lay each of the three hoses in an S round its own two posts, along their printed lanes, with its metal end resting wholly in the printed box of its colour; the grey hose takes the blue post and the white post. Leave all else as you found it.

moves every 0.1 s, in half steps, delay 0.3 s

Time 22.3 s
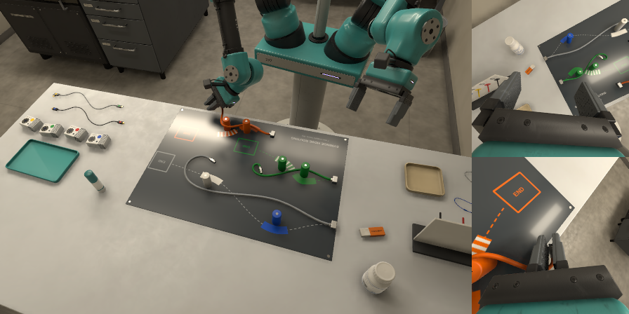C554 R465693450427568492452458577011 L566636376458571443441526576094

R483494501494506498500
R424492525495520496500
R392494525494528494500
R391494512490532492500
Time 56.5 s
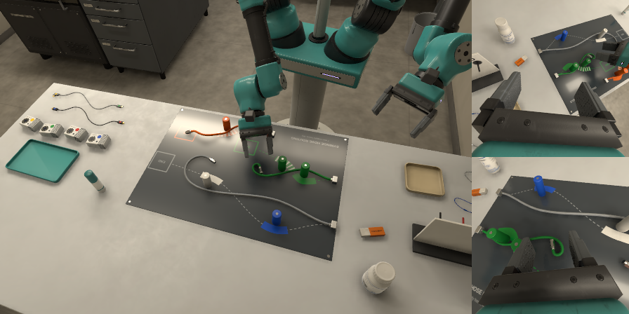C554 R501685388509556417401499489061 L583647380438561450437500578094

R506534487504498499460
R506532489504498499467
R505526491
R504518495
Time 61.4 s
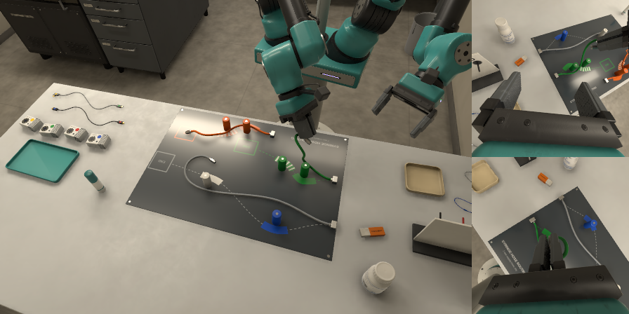C554 R534656381535577447437477426006 L583647380438561450437500578094

R494484498499474521500
R492482497497474522500
R491480497497474522500
R491476495496474524500
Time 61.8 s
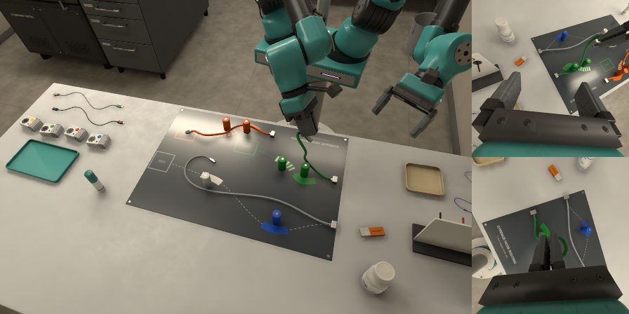C554 R534653381532583455459469414006 L583647380438561450437500578094

R489476494494474523500
R489476494493474521500
R487478494493474521500
R488478492493474521500
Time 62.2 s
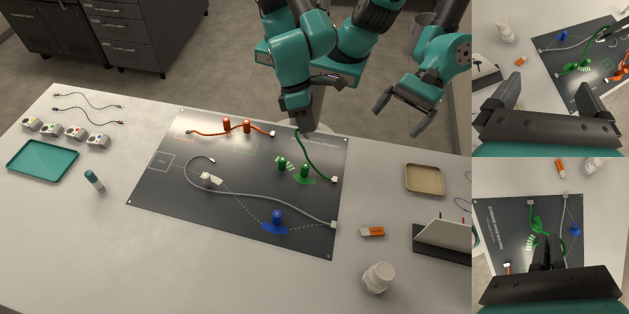C554 R532648380525587458483461410006 L583647380438561450437500578094

R489480490494472519500
R489482490496472518500
R488488492499472516500
R487496494501472517500
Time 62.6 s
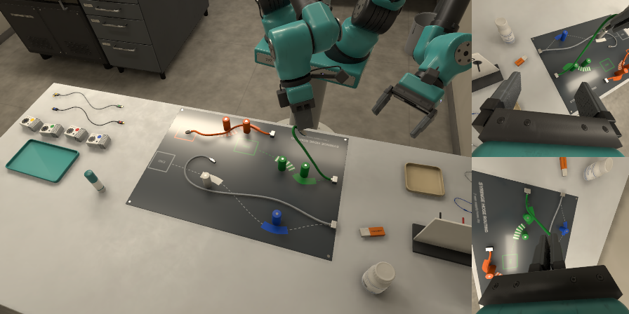C554 R529644378521588458509456411006 L583647380438561450437500578094

R479504493502472518500
R471510492505474516500
R460516493509474518500
R454520493510474520500
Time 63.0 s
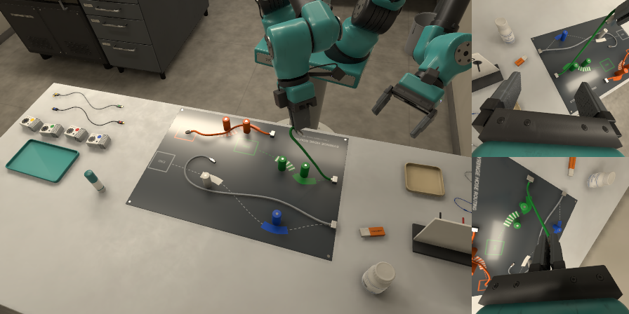C554 R526643377518591462533459415006 L583647380438561450437500578094

R450526492510476520500
R453528490510480520500
R453532488510482520500
R453534488510482520500
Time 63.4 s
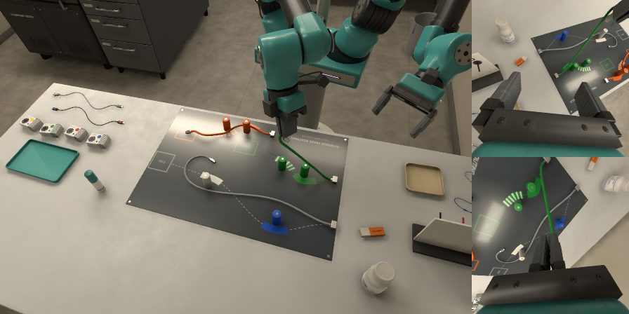C554 R516647375511595472555471422006 L583647380438561450437500578094

R460532488508482520500
R471524492507486517500
R482512496504492512500
hold
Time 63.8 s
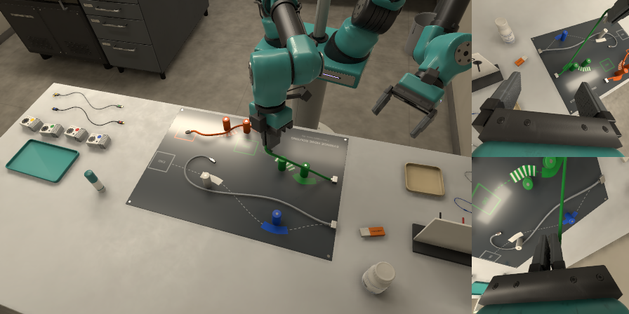C554 R507655373501598481569486429006 L583647380438561450437500578094

hold
hold
R489508496501494509500
R475522492504488518500
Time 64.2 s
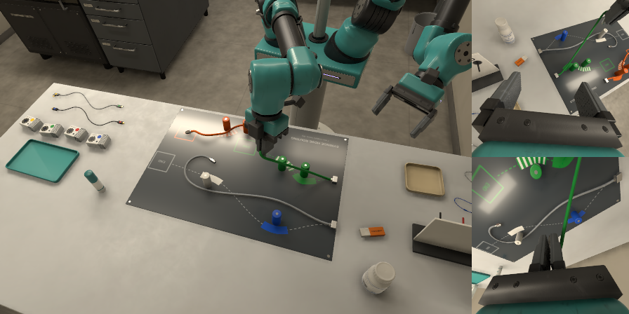C554 R504657372496598483572491432006 L583647380438561450438500578094

R467534487505484523500
R463542485505484523500
R463546485506482525500
R467546487506480527500
